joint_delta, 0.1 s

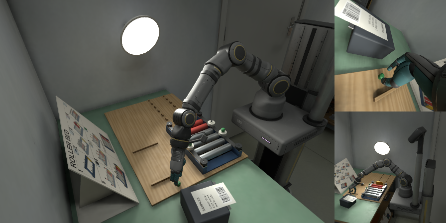R joints 22 51 35 82 -4 24 -41, 608 98 45, -1 0 -100, 77 64 0, 15, tips 13 20 104, 13 59 106, 6 37 62. Torso joints 476. Base. Camera 850 507 647, -38 -74 -55, -88 48 -4

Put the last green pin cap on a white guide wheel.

R501509500500499492496501t500500500i500499499m500500500
